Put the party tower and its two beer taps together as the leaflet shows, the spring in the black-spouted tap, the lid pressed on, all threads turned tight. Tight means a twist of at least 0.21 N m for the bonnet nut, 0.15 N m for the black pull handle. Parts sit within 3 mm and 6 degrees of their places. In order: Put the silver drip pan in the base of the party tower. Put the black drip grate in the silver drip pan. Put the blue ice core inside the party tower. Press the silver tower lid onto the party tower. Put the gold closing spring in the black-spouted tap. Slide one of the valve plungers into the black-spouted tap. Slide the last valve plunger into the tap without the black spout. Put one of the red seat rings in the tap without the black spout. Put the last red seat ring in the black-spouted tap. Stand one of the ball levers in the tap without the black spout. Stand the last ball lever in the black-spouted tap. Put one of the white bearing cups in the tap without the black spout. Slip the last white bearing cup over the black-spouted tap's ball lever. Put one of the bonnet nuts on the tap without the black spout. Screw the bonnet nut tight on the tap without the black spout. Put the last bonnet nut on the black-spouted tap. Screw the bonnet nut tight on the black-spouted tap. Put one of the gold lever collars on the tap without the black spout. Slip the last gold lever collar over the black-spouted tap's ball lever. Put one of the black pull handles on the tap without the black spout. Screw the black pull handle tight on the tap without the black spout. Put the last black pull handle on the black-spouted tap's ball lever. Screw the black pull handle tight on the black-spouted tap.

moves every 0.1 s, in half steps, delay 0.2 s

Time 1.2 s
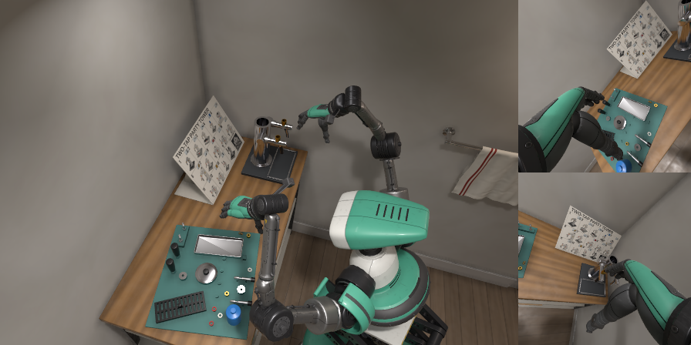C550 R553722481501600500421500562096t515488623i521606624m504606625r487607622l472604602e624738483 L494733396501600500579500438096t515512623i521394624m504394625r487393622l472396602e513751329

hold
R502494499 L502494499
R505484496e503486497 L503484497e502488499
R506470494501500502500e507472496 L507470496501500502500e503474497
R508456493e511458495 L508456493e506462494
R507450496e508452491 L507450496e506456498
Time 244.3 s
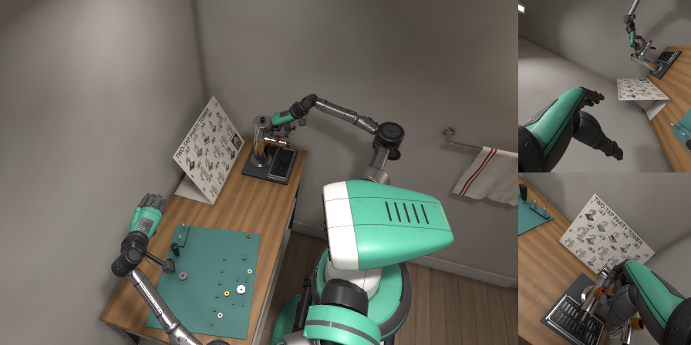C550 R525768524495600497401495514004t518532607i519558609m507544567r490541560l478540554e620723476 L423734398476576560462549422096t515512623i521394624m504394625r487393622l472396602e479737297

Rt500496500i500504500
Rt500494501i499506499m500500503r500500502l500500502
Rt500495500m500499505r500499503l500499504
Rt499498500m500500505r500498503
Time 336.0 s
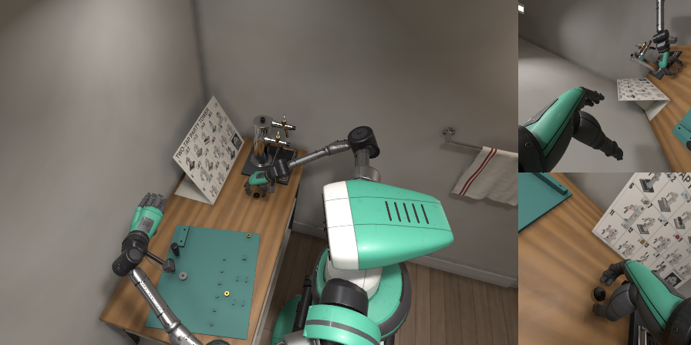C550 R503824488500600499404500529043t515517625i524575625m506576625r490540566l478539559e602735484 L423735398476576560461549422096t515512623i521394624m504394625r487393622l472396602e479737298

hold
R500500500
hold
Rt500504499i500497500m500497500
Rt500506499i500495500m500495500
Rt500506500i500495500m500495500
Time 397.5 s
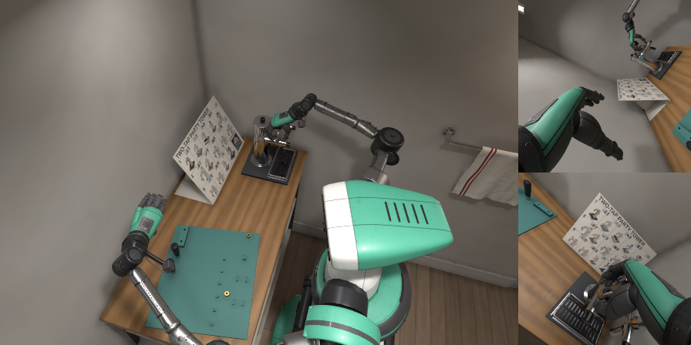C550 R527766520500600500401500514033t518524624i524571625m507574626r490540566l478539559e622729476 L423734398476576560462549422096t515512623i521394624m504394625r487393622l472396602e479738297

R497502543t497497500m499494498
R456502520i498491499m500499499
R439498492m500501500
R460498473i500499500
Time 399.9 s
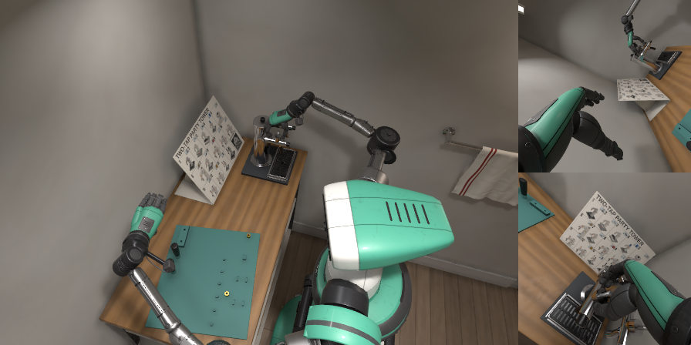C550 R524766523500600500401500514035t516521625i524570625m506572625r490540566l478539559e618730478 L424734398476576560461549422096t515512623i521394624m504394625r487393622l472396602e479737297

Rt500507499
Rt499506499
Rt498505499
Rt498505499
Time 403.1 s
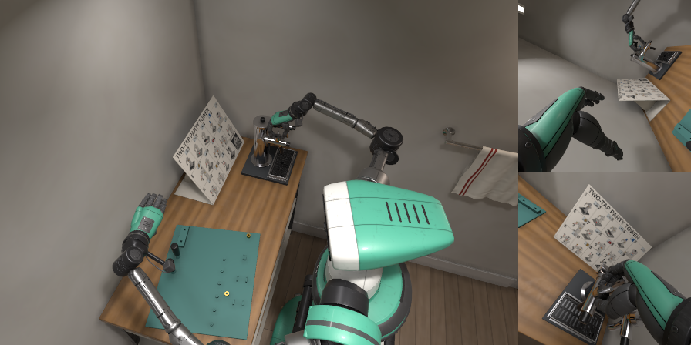C550 R525767523500600500403500524022t514527624i523564624m506564623r490541557l478542551e620729477 L424734398476576560461549422096t515512623i521394624m504394625r487393622l472396602e479737298

R496498501503514501500
R497498503503514501500
R497498503500516500500
R497498503500516500500
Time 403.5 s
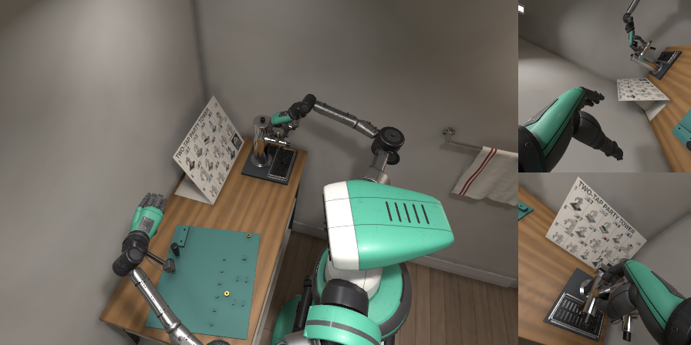C550 R525767523500600500406500534022t514527624i523564624m506564623r490542556l478542551e621728476 L424734398476576560461549422096t515512623i521394624m504394625r487393622l472396602e479737298

R497498503501516502500
R497498503501516502500
R497498503500516500500
R497498503500514500500
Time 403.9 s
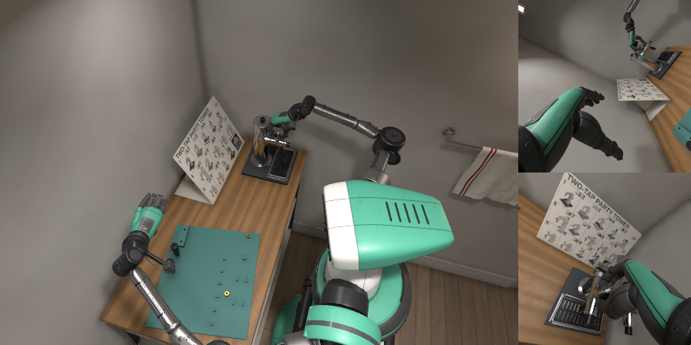C550 R525767523500600500410500544022t514527624i523564624m506564623r490542556l478542551e622728476 L424734398476576560461549422096t515512623i521394624m504394625r487393622l472396602e479737298

R497498503500514500500
R497498503501516502500
R497498503501516502500
R497498503502516499500
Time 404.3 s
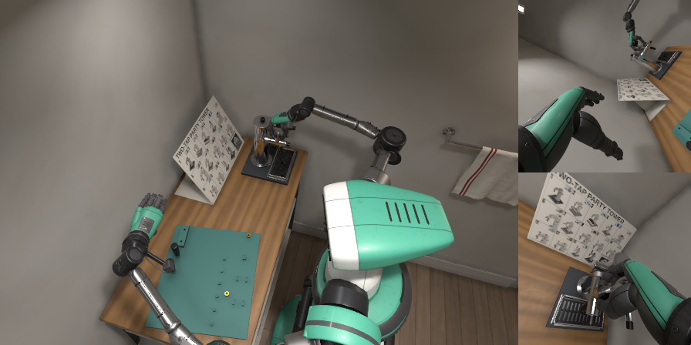C550 R525767523500600500414500552022t514527624i523564624m506564623r490542556l478542551e622727476 L424734398476576560461549422096t515512623i521394624m504394625r487393622l472396602e479737298

R497498503502514499500
R497498503500514500500
R497496505501516502500
R497498505501516502500
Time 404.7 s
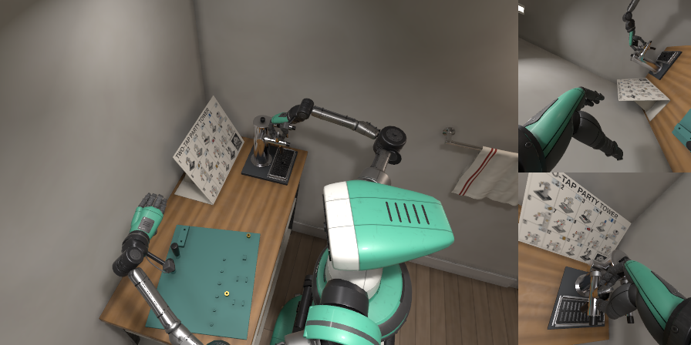C550 R525767523500600500421500562022t513527624i523564624m506564623r490542556l478542551e622727476 L424734398476576560461549422096t515512623i521394624m504394625r487393622l472396602e479737298

R497498503501516502500
R497498503500516500500
R497498505502516499500
R497496505502514499500
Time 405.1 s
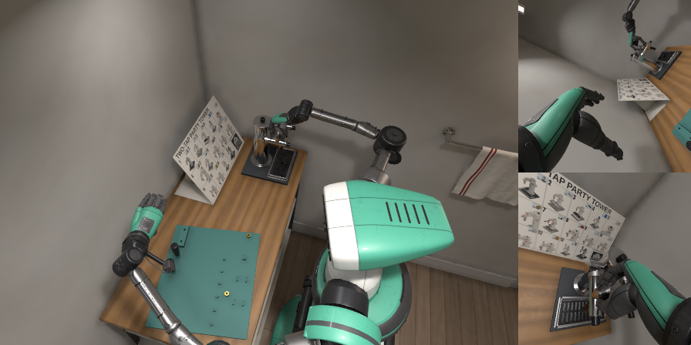C550 R525767523500600500428500570022t513527624i523564624m506564623r490542556l478542551e622727476 L424734398476576560461549422096t515512623i521394624m504394625r487393622l472396602e479737298

R499496504500514500500t506532488r500501500
R499498504501516502500
R497498505501516502500
R497496503500516500500
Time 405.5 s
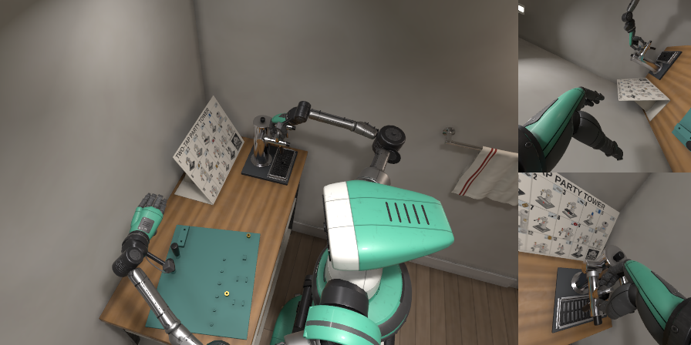C550 R525767523500600500436501576022t513527624i523564624m506564623r490542556l478542551e621726476 L424734398476576560461549422096t515512623i521394624m504394625r487393622l472396602e479737298

R497496505500516500500
R497498505503512501500
hold
hold
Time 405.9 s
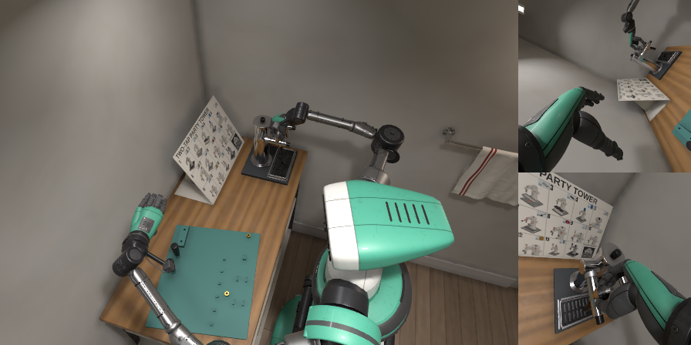C550 R525767523500600499443501582022t514527624i523564624m506563623r490543556l478542551e620726477 L424734398476576560461549422096t515512623i521394624m504394625r487393622l472396602e479737298

R499498504500502500500
hold
hold
R500500500500500500500
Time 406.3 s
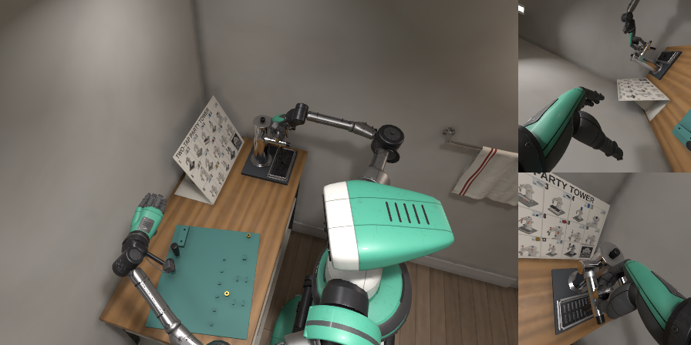C550 R526767523500600500446500584022t514527624i523564624m506563623r490543556l478542551e620726477 L424734398476576560461549422096t515512623i521394624m504394625r487393622l472396602e479737298

hold
hold
R499500503
R500500500
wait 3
Rt504522493i499490497m500492497
Rt501507498i500497499m500497499
Rt500499500i500501500m500501500
Rt500499500i499501500m500501500
Rt500499500i499502500m500502500
Rt500498500i500502500m500503500
Rt501494500i500506500m500507500r500499502l500499501
Rm500506501l500498504
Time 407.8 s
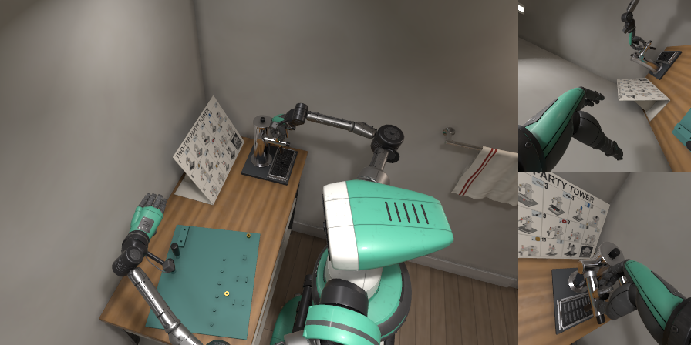C550 R526767523500600500447500585026t513525624i523567625m505566624r490543556l478542551e620726477 L423734398476576560461549422096t515512623i521394624m504394625r487393622l472396602e479737298

Rt501497500i500503500m501503501r500498506l501498506
Rm501501501r500499504l500500504
Rt501501500i500500501l501500502
Rr500500502l500500502
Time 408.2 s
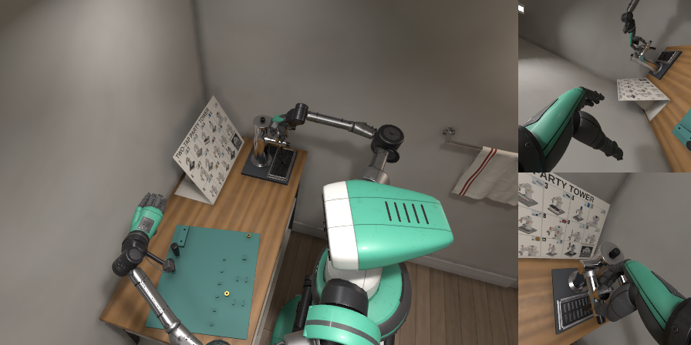C550 R526767523500600500447500585037t514520624i523572625m506572624r490542558l478540553e620726477 L423734398476576560461549422096t515512623i521394624m504394625r487393622l472396602e479737298

R500498500500498500500r500500502
R499498503500492500500r500500502
R497496505500484500500r500500502l501500502
R499498503500476500500r500500502
R500498500500468500500r500500502
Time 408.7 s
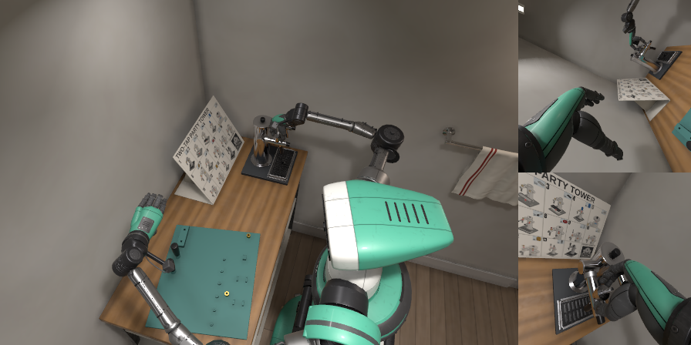C550 R525767523500600500445500583037t515521624i523572626m506572625r490541563l478540558e620726477 L423734398476576560461549422096t515512623i521394624m504394625r487393622l472396602e479737298

R500498500500464500500l500499501
R500498500501464502500
R500500500501464502500
R500500500500464500500
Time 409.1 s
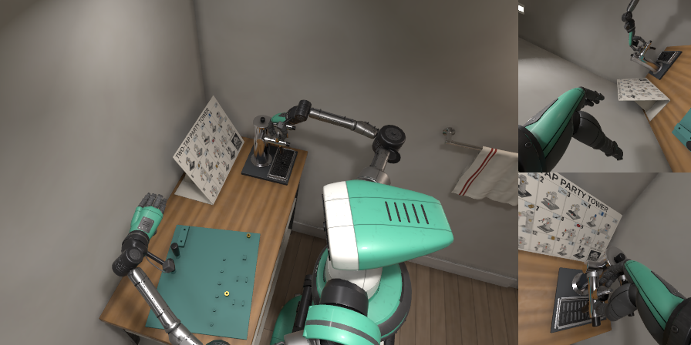C550 R525767524500600500429501570036t515521624i523572626m506572625r490541565l479539559e621726476 L424734398476576560461549422096t515512623i521394624m504394625r487393622l472396602e479737298

R500500500500464500500
R499500498500464500500
R499500498500464500500
R500498500500464500500
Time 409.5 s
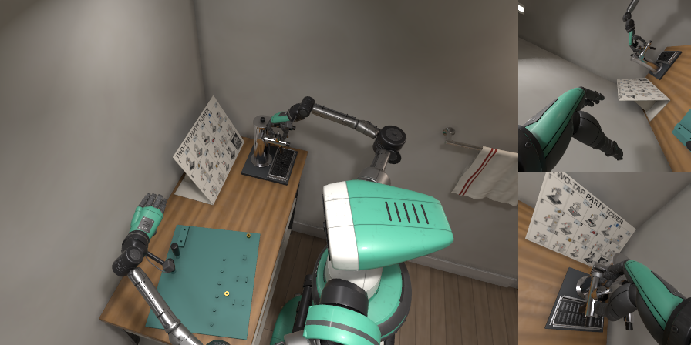C550 R525767524500600500413500550037t515521624i523572626m506572625r490541566l478539560e622726476 L424734398476576560461549422096t515512623i521394624m504394625r487393622l472396602e479737298

R500498500500464500500
R499500498500468500500
R499500498500478500500
R500500500500486500500
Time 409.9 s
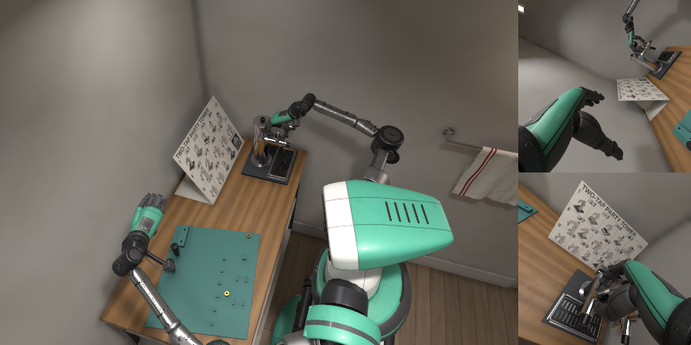C550 R525767524500600500403500526037t515521624i523572626m506572625r490541566l478539560e620727477 L424734398476576560461549422096t515512623i521394624m504394625r487393622l472396602e479737298

hold
R500500500500496500500
hold
hold
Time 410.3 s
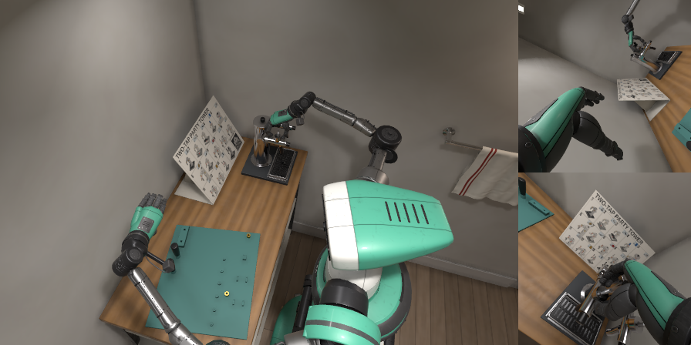C550 R525767524500600500401500514037t515521624i523572626m506572625r490541566l478539560e619728478 L423734398476576560461549422096t515512623i521394624m504394625r487393622l472396602e479737298

hold
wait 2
R516498483i500498499
R527496473t500505499i500496499m500498500l501500499
R525496494t500502500i500499500l501500500
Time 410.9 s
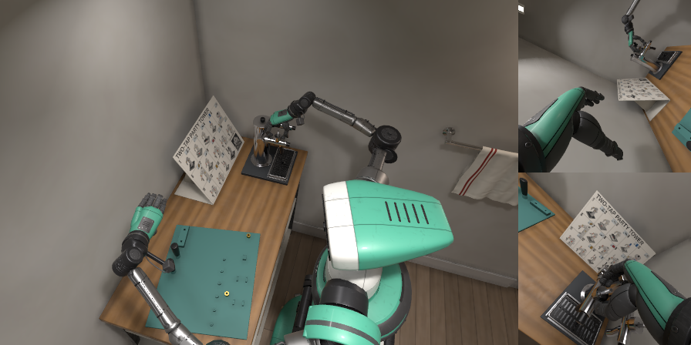C550 R525767523500600500401500513036t515521624i523572626m506572625r490541566l478539560e619728478 L423734398476576560461549422096t515512623i521394624m504394625r487393622l472396602e479737298

R514498525t500506499i500497500m500494499l500500499
R514500546t501513498i499493499m499488497r500500497l500501498
R513500550t502520495i498487497m499485496l501500497
R479500534t500495501i499495499m500499500r500500501l500500501
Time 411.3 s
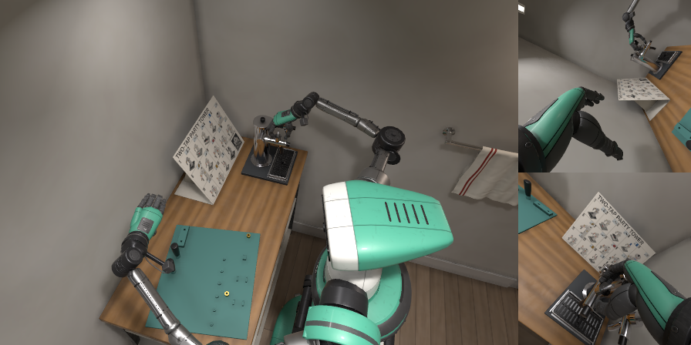C550 R528766523499600500401499513034t515525624i525574626m507575626r490541566l479539559e622727476 L423735398476576560462549422096t515512623i521394624m504394625r487393622l472396602e479737297

R444500509i499494499r500500502l500500502
R448500480l500500502
R475500468i500502500m500508502r500500501
R486502460m500508502
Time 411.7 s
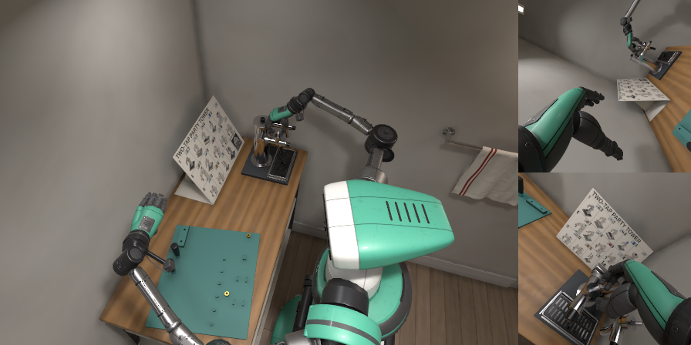C550 R524766529500600499401500513022t516528623i524569625m506563623r490541565l479539559e615728479 L424734399476576560461549422096t515512623i521394624m504394625r487393622l472396602e479737298

R487500458m500502500e508504498
R506500477t513505501
R525498499t517510501m500499500
R523498507t516513500
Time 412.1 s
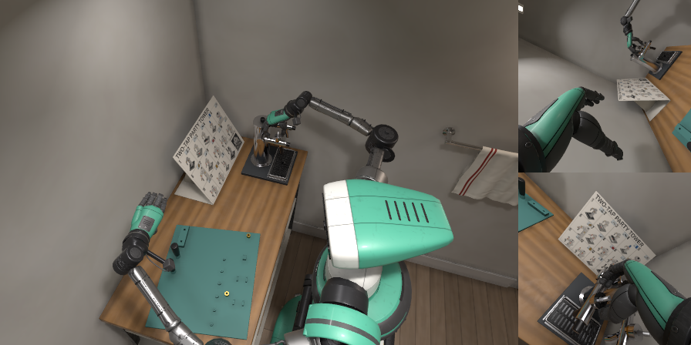C550 R521766523500600500401500513042t502514623i524570625m506572625r490541566l479539560e616728479 L424734399476576560461549422096t515512623i521394624m504394625r487393622l472396602e479737298

Rt508510498
Rt504507499
R501500502t501506499
Rt499505500
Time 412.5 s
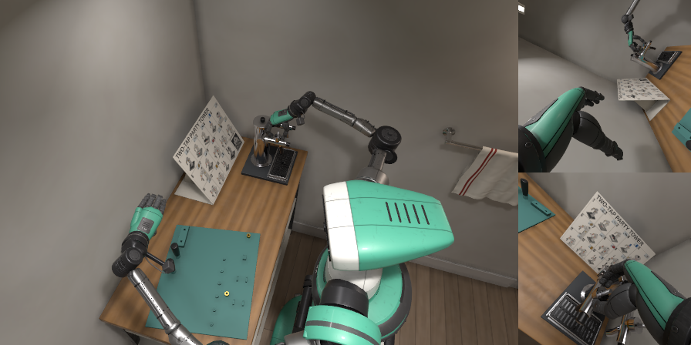C550 R525766523500600500401500513033t520523625i524571625m506571626r490541566l479539560e619729478 L423734398476576560462549422096t515512623i521394624m504394625r487393622l472396602e479737297

Rt497504500
Rt496503499
Rt496503499
R499500503500498500500t496503499
